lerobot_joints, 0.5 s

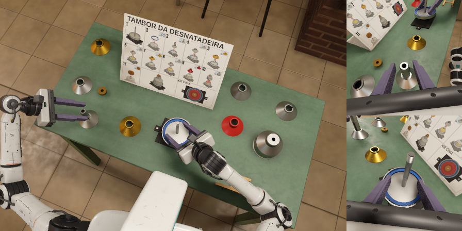R joints 41 29 -51 122 -140 71 20, 484 18 65, 51 57 -65, 75 -67 0, 72. L joints 19 55 10 84 -81 97 -64, 476 391 88, 31 -70 -65, -91 -41 0, 48. Torso joints 328. Camera 118 -45 1210, 35 7 -93, 22 -98 0
{"right_j1.pos": 41.4, "right_j2.pos": 28.7, "right_j3.pos": -50.6, "right_j4.pos": 122.1, "right_j5.pos": -140.5, "right_j6.pos": 71.4, "right_j7.pos": 20.0, "right_grip.pos": 56, "left_j1.pos": 19.4, "left_j2.pos": 55.4, "left_j3.pos": 10.1, "left_j4.pos": 83.8, "left_j5.pos": -80.8, "left_j6.pos": 96.6, "left_j7.pos": -64.2, "left_grip.pos": 37, "t1.pos": 328.4}

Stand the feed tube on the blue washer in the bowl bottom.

{"right_j1.pos": 41.4, "right_j2.pos": 28.7, "right_j3.pos": -50.6, "right_j4.pos": 122.0, "right_j5.pos": -140.5, "right_j6.pos": 71.4, "right_j7.pos": 20.0, "right_grip.pos": 45, "left_j1.pos": 19.4, "left_j2.pos": 55.4, "left_j3.pos": 10.1, "left_j4.pos": 83.8, "left_j5.pos": -80.8, "left_j6.pos": 96.6, "left_j7.pos": -64.1, "left_grip.pos": 0, "t1.pos": 328.4}
